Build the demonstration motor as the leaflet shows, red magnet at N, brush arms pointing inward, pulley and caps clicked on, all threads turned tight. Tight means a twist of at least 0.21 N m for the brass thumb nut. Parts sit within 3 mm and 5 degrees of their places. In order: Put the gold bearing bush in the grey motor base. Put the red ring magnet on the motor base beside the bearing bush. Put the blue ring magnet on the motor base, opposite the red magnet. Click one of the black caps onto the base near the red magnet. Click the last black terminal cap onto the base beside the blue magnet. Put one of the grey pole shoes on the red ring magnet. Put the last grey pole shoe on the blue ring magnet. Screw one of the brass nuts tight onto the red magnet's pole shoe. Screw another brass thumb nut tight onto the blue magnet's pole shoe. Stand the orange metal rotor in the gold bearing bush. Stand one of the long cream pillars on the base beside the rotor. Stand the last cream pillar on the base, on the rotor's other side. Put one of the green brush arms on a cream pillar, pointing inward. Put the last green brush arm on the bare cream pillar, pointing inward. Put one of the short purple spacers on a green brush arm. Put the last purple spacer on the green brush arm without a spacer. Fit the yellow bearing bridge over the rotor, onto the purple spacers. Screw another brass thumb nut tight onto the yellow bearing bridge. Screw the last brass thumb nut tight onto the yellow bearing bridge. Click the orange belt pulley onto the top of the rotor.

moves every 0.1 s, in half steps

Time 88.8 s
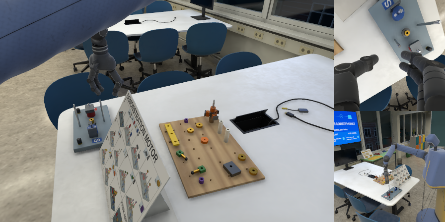C535 R430616460498600502406497533052t500462676i515536678m485536678e491497377

R607484464499554498500e548490427
R607490460500552500500e554510425
R606498458498550501500e552516426
R605500456500550500500e547518426
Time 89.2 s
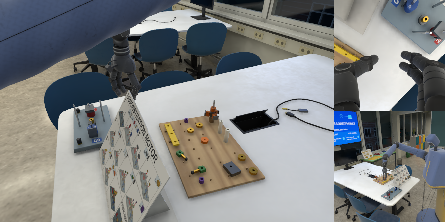C535 R453615452498600503425497566052t500462676i515536678m485536678e502496361

R603502455499550498500e544520427
R601504451499548498500e541522426
R602506449499550498500e540526424
R601508447500550500500e537524423
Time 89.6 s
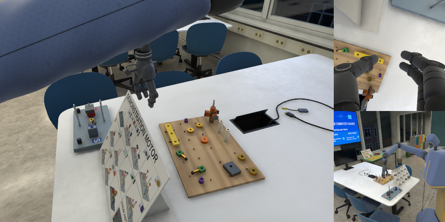C535 R475617442499600503453497588052t500462676i515536678m485536678e511500344

R598510446500548500500e534526425
R598512444500548500500e530528427
R594512441497548499500e527526428
R593514440499550498500e523526430
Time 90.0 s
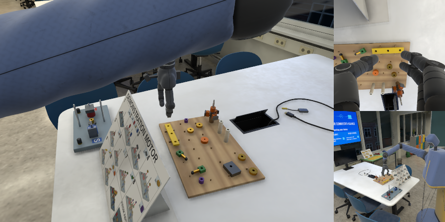C535 R496620430500600502487498599052t500462676i515536678m485536678e518505328

R592516438499550498500e522528428
R593518435500550500500e520532429
R591518434500548500500e518530428
R586520434500548500500e514526430
